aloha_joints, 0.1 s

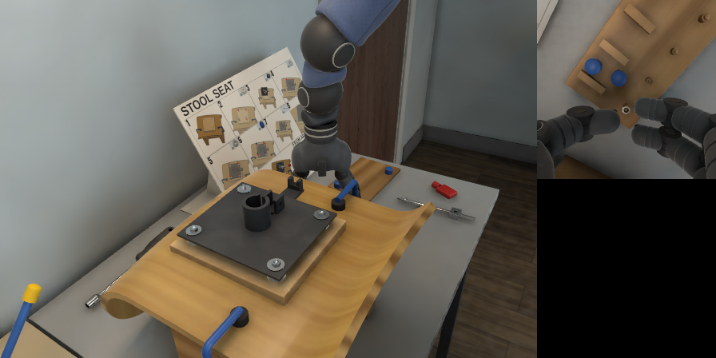R joints 8 127 -57 117 -35 15 -58, 314 -804 51, -1 1 -100, -94 34 1, 12, tips 0 -18 159, 15 16 160, -15 16 160. Torso joints 600. Base. Camera 601 -107 625, -21 -81 -54, -95 29 -7
[0.144, 2.215, -0.997, 2.039, -0.613, 0.270, -1.005, 0.08, 0.000, -0.018, 0.159, 0.015, 0.016, 0.160, -0.015, 0.016, 0.160, 0.600, 0.000, 0.000, 0.000]

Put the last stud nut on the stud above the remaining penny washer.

[0.138, 2.187, -1.003, 2.037, -0.608, 0.234, -0.989, 0.07, 0.000, -0.018, 0.159, 0.015, 0.016, 0.160, -0.015, 0.016, 0.161, 0.600, 0.000, 0.000, 0.000]
